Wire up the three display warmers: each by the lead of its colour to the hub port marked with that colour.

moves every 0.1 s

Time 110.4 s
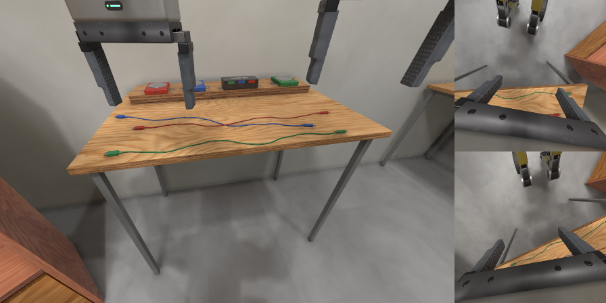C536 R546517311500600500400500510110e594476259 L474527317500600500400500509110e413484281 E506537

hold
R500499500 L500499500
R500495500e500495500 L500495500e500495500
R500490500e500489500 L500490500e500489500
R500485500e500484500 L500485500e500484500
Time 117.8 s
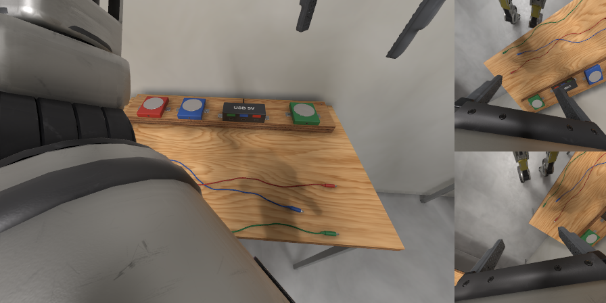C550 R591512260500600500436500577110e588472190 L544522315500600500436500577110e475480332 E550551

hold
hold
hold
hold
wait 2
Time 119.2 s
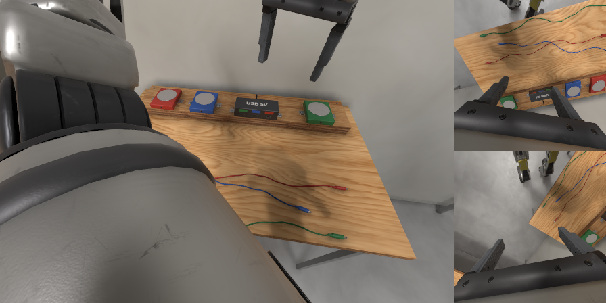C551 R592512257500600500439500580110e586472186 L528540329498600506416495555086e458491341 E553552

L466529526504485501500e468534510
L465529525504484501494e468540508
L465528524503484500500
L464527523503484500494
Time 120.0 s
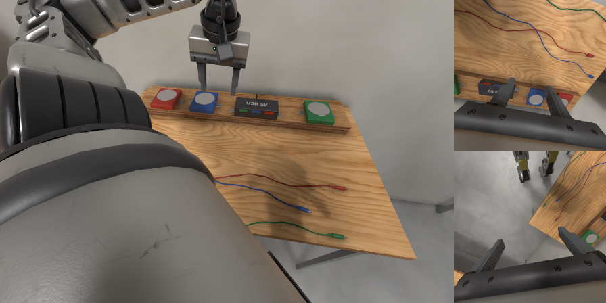C551 R592511257500600500439500580110e586471186 L495565350493599514401491508062e430529340 E553552

L459524519504484501500e469531475
L457523518504484501494e470521471
L457523516503484501500e471513469
L457523515503484501493e474505469
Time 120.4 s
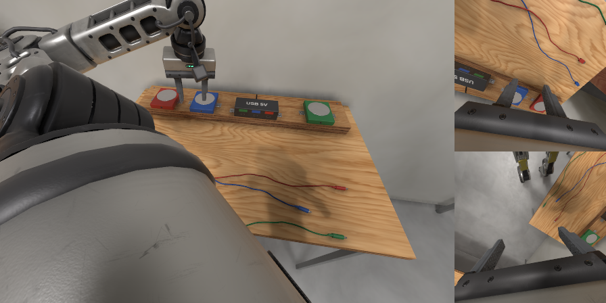C551 R592512257500600500439500580110e586472186 L477576358488598516402491483050e417540328 E553552

L457523514504485501500e473497467
L456523513504485501494e476490468
L456522512504484501500e480493470
L456522511504484500500e486503472
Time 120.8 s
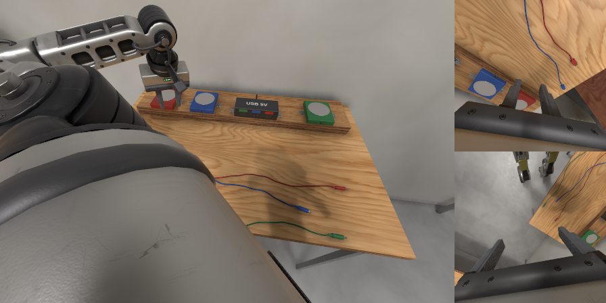C551 R592512257500600500439500580110e586472186 L457586364482597518409491459037e406537314 E553552

L455522509503484500500
L455523508503484500500
L455523507503484501500e492503479
L455522507504485501500e495506482
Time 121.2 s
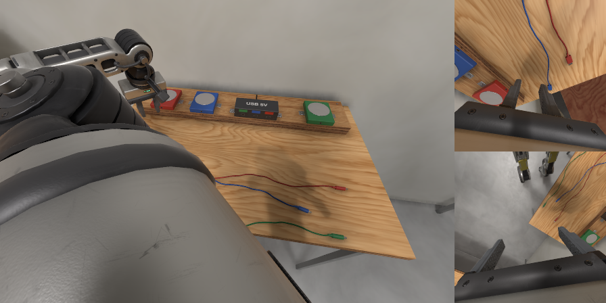C551 R592512257500600500439500580110e586472186 L437596367478596518422493438037e402539303 E553552

L455522507504485500500e496507483
L455522506504484500500e497506486
L455522506503484501500e498505490
L455522506503485501500e500508494
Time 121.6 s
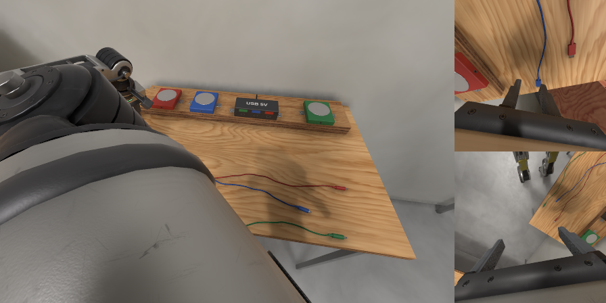C551 R592512257500600500439500580110e586471186 L416606370473595517439497421037e401542297 E553552

L459520506503486500500e501508497
L466516505503488500500e501507498
L476511503502492501500
L486507502501495501500
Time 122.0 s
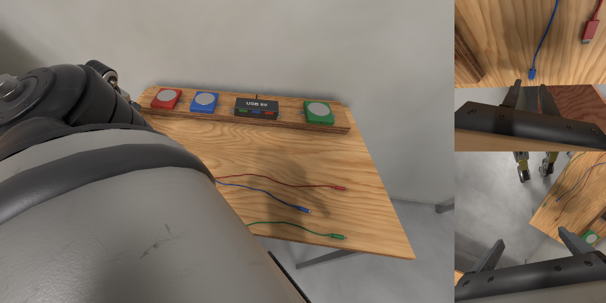C551 R592512257500600500439500580110e586472186 L401614372470594515454499411037e401545296 E553552

L494502501
L498500501
hold
hold
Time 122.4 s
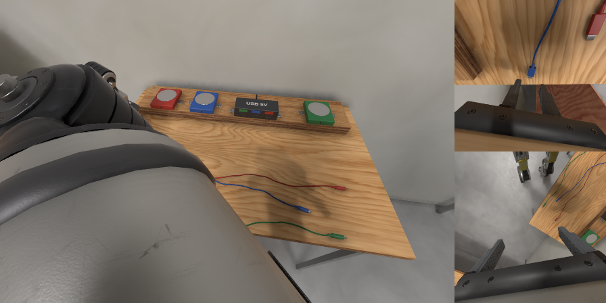C551 R592512257500600500439500580110e586472186 L399614372469594515456500410037e401545296 E553552

L501506500500499500500
L501512500
L500518500500498500500e503509503
L501522500501498500500
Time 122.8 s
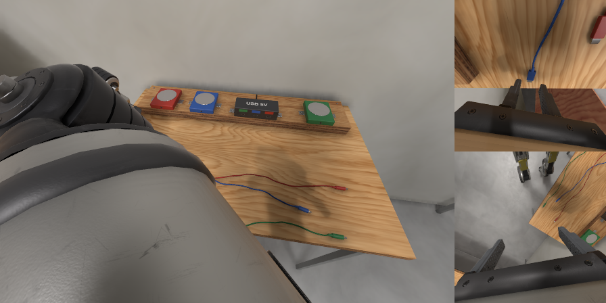C551 R592512257500600500439500580110e586471186 L399619372469594514458499409037e402547297 E553552

L501521500
L500517500500499500500
L500512500
L500507500
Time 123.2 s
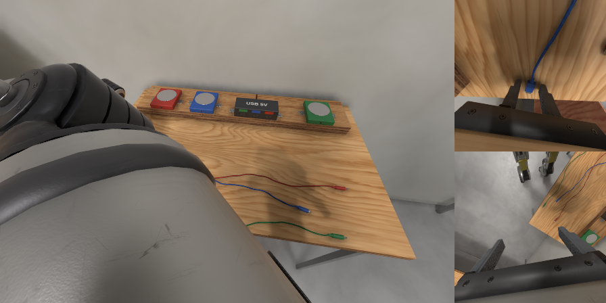C551 R592512257500600500439500580110e586471186 L399627372468594514460500409037e403549299 E553552

hold
L500502500
hold
hold
L499501500500500499494
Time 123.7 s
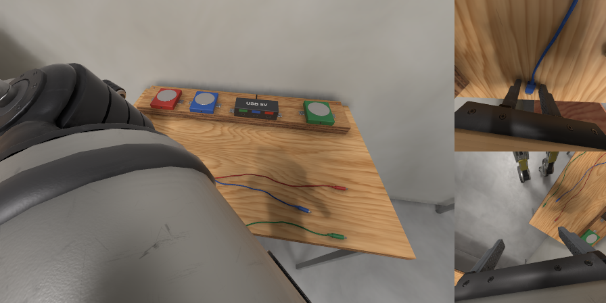C551 R592512257500600500439500580110e586471186 L399627373468594514460500409037e403549299 E553552

L499500500500500499463
hold
hold
hold
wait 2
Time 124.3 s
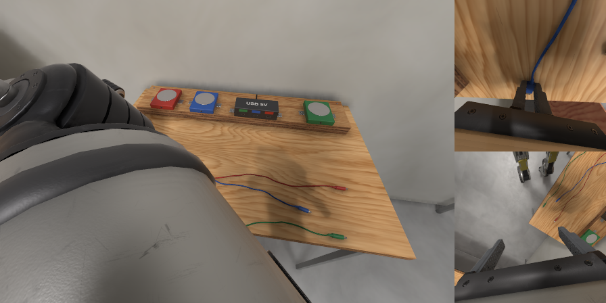C551 R592512257500600500439500580110e586471186 L399627373469594514460500409016e403549299 E553552

L501492500500501500500e499499497
L505483500500503500500e497495494
L518475500500508500500e496491495
L531471500500513501500e496490495
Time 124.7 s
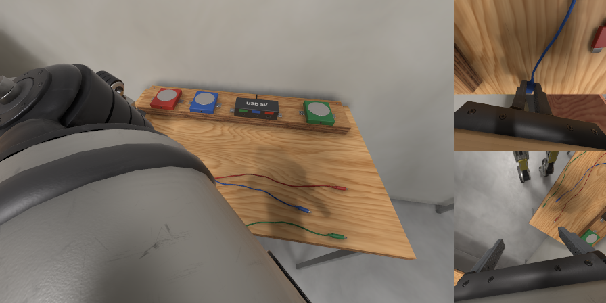C551 R592512257500600500439500580110e586471186 L405619373470594517451501413016e402547297 E553552

L539475501500515501500e498491500
L544481501500515500500e500493506
L547486501500515500500e502496510
L548489500500515500500e503496513
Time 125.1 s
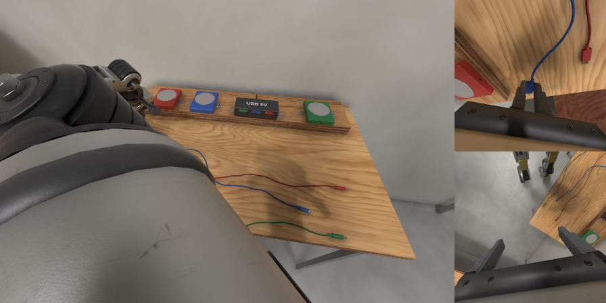C551 R592512257500600500439500580110e586472186 L425611373474594524433500426016e402544299 E553552

L549491501500515500500e505497517
L549493500500514500500e507499520
L549495501500514499500e508498522
L549496501500515500500e509494525
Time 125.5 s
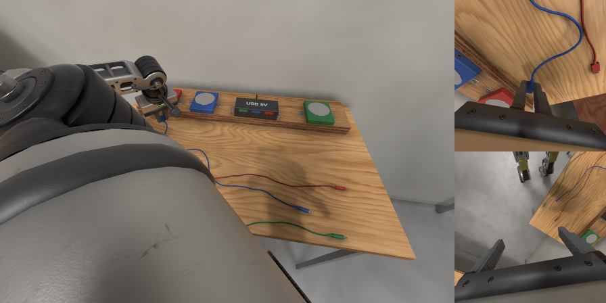C551 R592512257500600500439500580110e586471186 L446608373480594529418501443016e404543308 E553552

L550497500500515500500e513493529
L550498500500515500500e516495530
L550498500500515500500e518489532
L549499500501515500500e523483535
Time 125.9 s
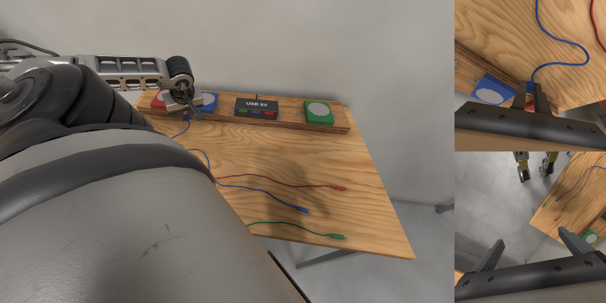C551 R592512257500600500439500579110e586471186 L469607373487593534407500464016e412539322 E553552

L549501500500515499500e527481535
L550501500500515499500
L550501500500515500500
L550502499500515500500
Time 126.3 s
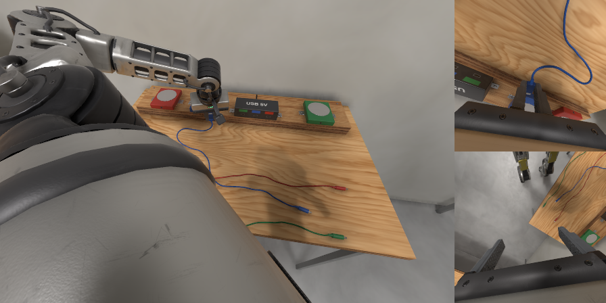C551 R592512257500600500439500580110e586471186 L491607373495593536401500486016e425532337 E553552

L550503499500515500500
L549504499501515500500
L544504500501513499500
L537505500500511499500
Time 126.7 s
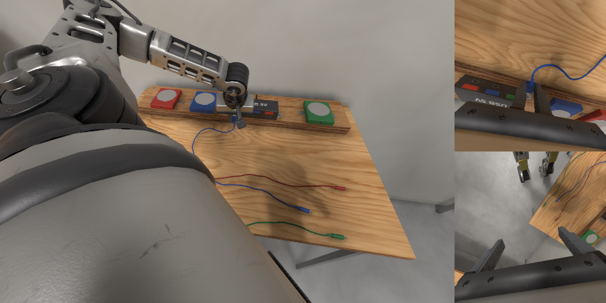C551 R592512257500600500439500580110e586471186 L512609373503593537400500507016e442529347 E553552

L526504500500508500500
L516502500500505500500
L507501500
L502500500500501500500
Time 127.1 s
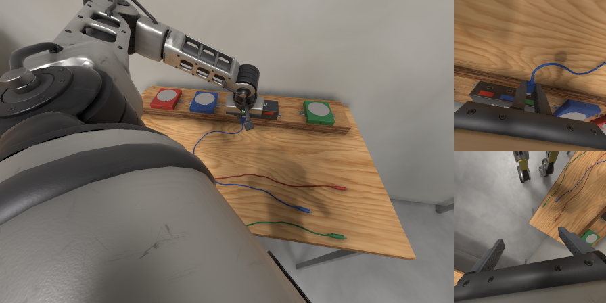C551 R592512257500600500439500580110e586471186 L518610373506593536401500514016e449529350 E553552

hold
hold
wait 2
L499500500
hold
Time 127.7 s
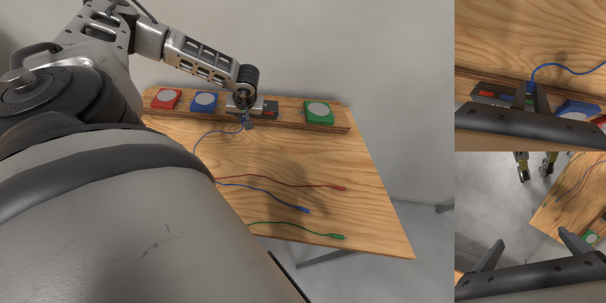C551 R592512257500600500439500580110e586471186 L518610373506593537401500514016e449529350 E553552

L499500500
hold
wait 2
L505500499
L510501499
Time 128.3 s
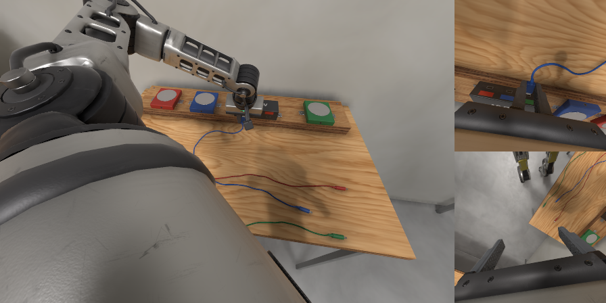C551 R592512257500600500439500580110e586471186 L518610373506593537401500514016e450529350 E553552

L516503500
L520506501e523497505
L520508503
L517508506
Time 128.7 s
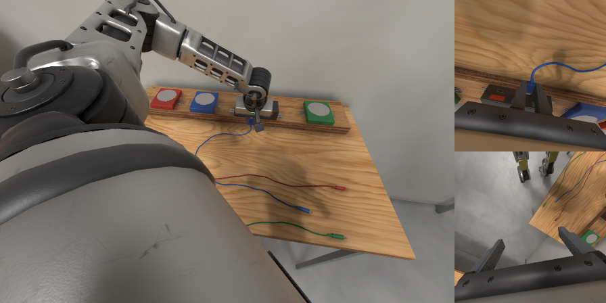C551 R592512257500600500439500580110e586471186 L525612373505593537401500514016e459528352 E553552

L511506509
L506503510
L503501508
L501501506
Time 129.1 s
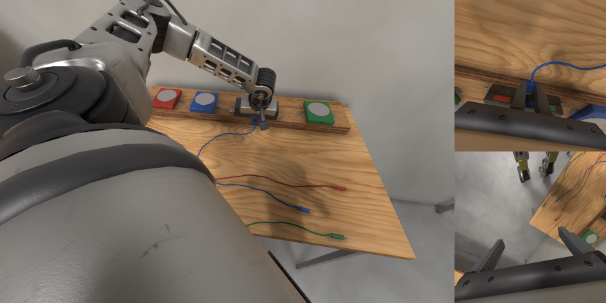C551 R592512257500600500439500580110e586472186 L530614377505593536401500514016e463529353 E553552

L501500506
L501500506
L501499507
L501498509501500499500
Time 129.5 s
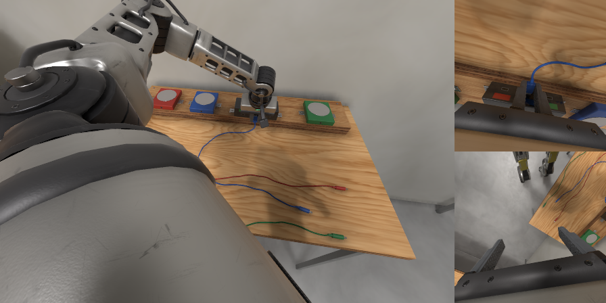C551 R592512257500600500439500580110e586472186 L530615380505593536401500514016e464529353 E553552

L502498512502500499500
L502498513503500500500
L502498512
L502498511503500499500
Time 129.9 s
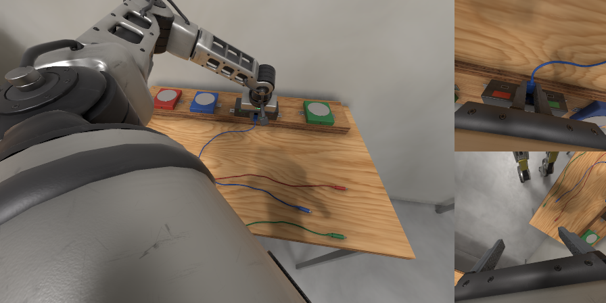C551 R592512257500600500439500580110e586472187 L530615382505593536401500515016e465529353 E553552

hold
hold
L501498506
L500499502504500499522
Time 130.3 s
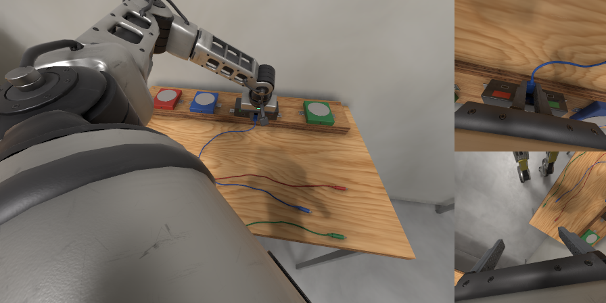C551 R592512257500600500439500580110e586472186 L530615381506593536401500514016e464529353 E553552

hold
hold
hold
L500499499
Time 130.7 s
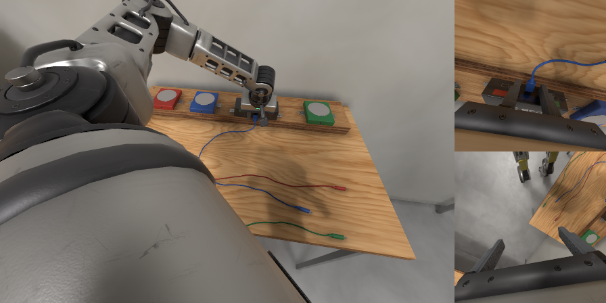C551 R592512257500600500439500580110e586472186 L530614382506592538401500515038e464529353 E553552

L500494495500502500500
L501487491500504500500
L504484483499510501500
L507484476499516502500
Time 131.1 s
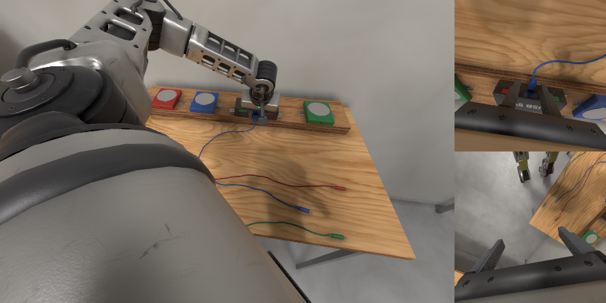C551 R592512257500600500439500580110e586472186 L531609376509593537403500526038e461528352 E553552

L509487472499518502500
L510490470499518501500e499493499
L511493469499519501500
L512494468499519502500
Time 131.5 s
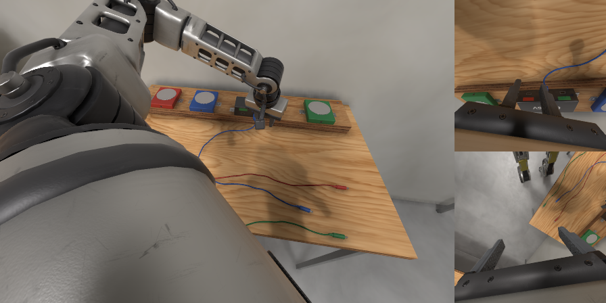C551 R592511257500600500439500580110e586471186 L536603363518593532415498552038e460524352 E553552

L511496468499519502500
L511499468499519501500
L511500468499519501500
L511500467499519502500
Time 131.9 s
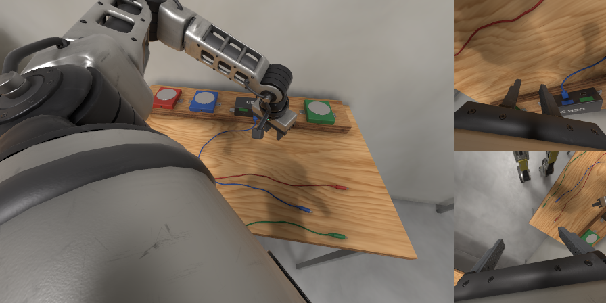C551 R592511257500600500439500580110e586471186 L541603348524594525434497575038e463523352 E553552

L512501467499518502500
L512502468499518501500
L511503468499519501500
L511503468499519501500e520495500
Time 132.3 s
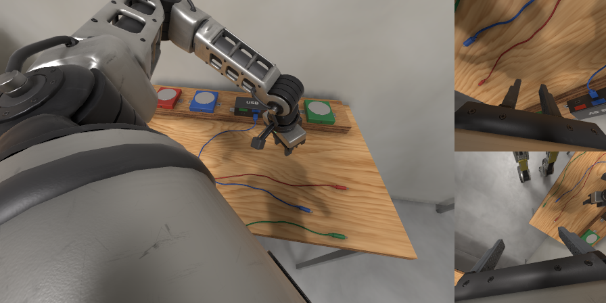C551 R592511257500600500439500579110e586471186 L546604334528595516458497591038e470523353 E553552

L511504467499519502500e522496500
L511505468499519502500e520500500
L510507468498519501500e521503498
L510507469499519501500e524500497
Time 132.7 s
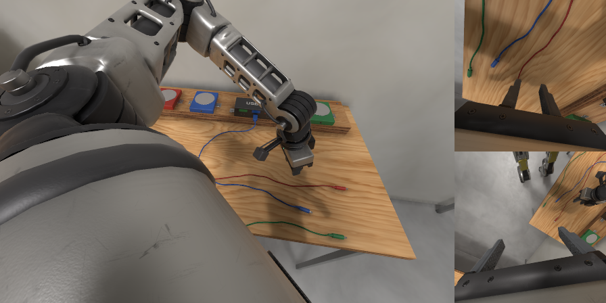C551 R592512257500600500439500580110e586472186 L550606321529596508483497598038e480523353 E553552

L510508469499519501500
L510509469499518501500
L510511470499518502500
L509513471499519502500
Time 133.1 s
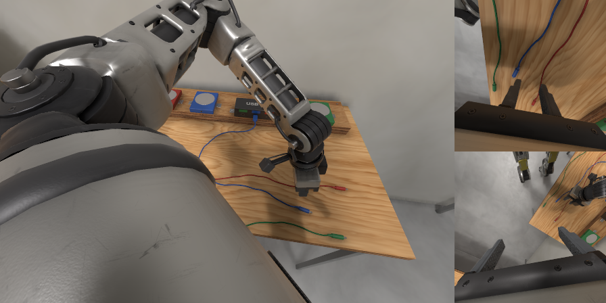C551 R592512257500600500439500580110e586472186 L555612306527596497515499599038e492525350 E553552

L508513474499517501500
L506513479499514501500
L504510487499510500500
L502507492500506500500
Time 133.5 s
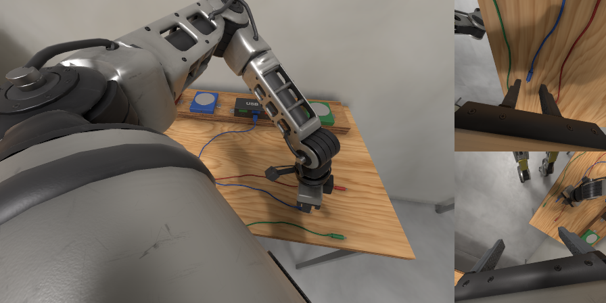C551 R592512257500600500439500580110e586472186 L558617298525597491534500594038e500528348 E553552

L501503497500503500500
hold
hold
hold
L500504500
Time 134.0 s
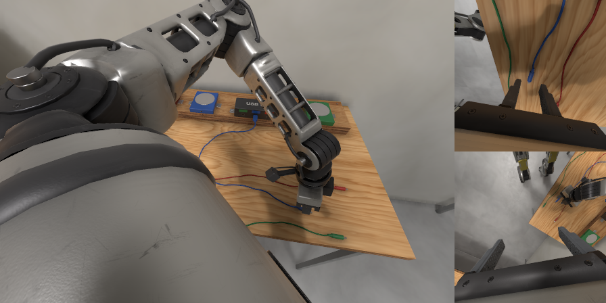C551 R592512257500600500439500580110e586472186 L558617297524597491536500593038e501529347 E553552

L499509500
L499514500
L500517500500501500500
L500516500
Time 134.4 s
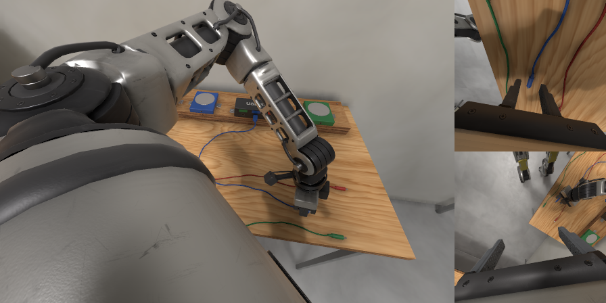C551 R592512257500600500439500580110e586472186 L558623297524597490536500593038e502532347 E553552

L499513500
L500509501
L500505500
L500502500
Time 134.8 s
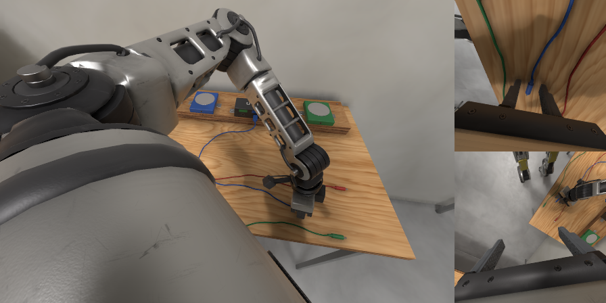C551 R592512257500600500439500580110e586472186 L558627297524597490537500593038e502535346 E553552

hold
L500500500500500500462
hold
hold
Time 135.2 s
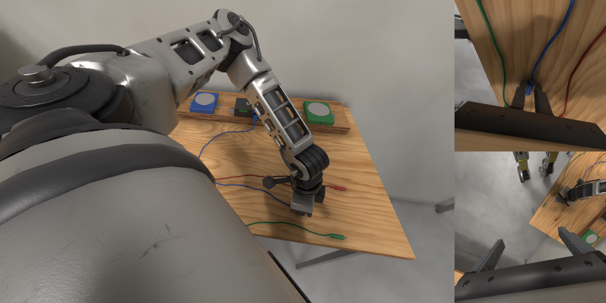C551 R592512257500600500439500580110e586472186 L558627297524597490537500593010e502535346 E553552

hold
hold
hold
L499492501500498500500
L497484504500495500500
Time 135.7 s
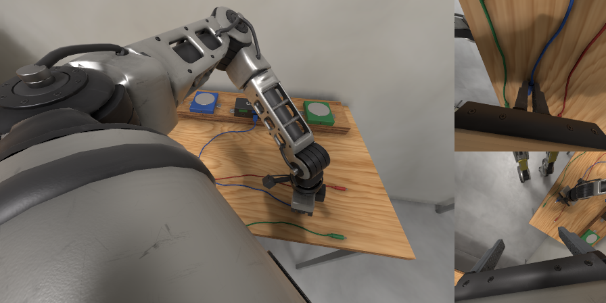C551 R592512257500600500439500580110e586472186 L558626298524597491535500594010e502535347 E553552

L492478511500490500500
L487475518500485500500
L483477523500482500500
L480482527500481500500e468487508
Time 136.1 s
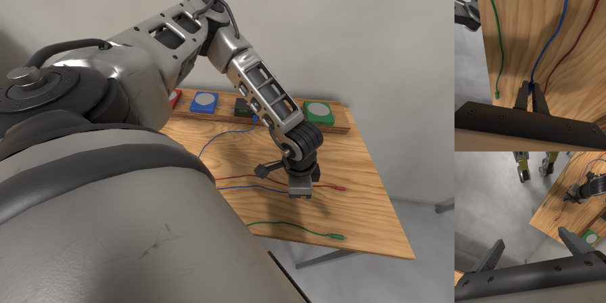C551 R592512257500600500439500580110e586471186 L551615306526596497511500599010e491529351 E553552

L478487529500481500500
L477490530500481500500
L476493531500481500500
L476495531501481500500
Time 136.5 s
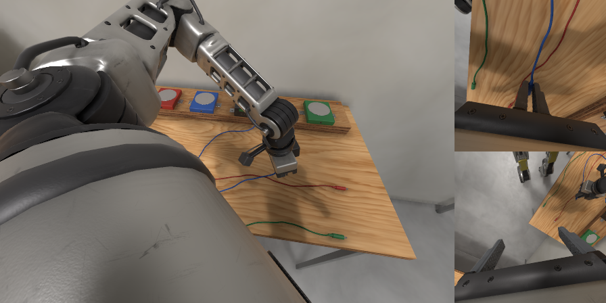C551 R592511257500600500439500580110e586471186 L541610320526596505482500598010e474526353 E553552

L477496530501481500500e462507499
L476497531500481501500e460508497
L475498532500481501500e463504495
L476499532500481500500
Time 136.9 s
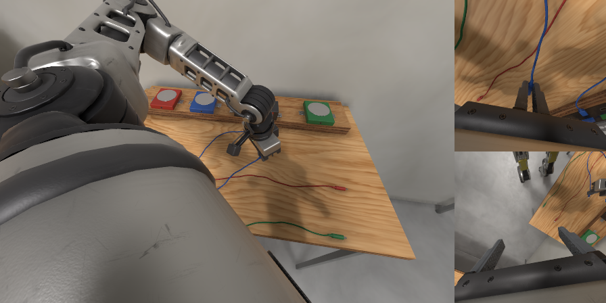C551 R592512257500600500439500579110e586472186 L530609334523596512454500589010e457529352 E553552

L476499531500481500500
L475500531501481500500
L476501531501481500500
L475502531500481500500
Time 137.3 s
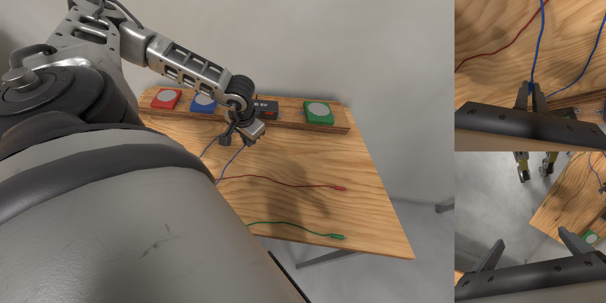C551 R592512257500600500439500580110e586472186 L519610348519596519430500571010e443530348 E553552

L475502531500481500500
L475503530500481500500
L476503530500481500500
L476504531501481500500
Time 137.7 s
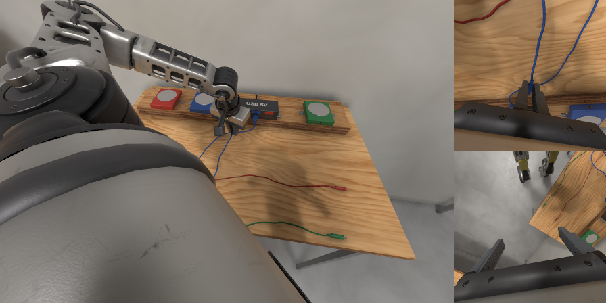C551 R592512257500600500439500580110e586472186 L508611361513596523412500548010e435531343 E553552

L475505531501481500500
L475505529500482500500
L478505526500483500500
L482504523500486500500
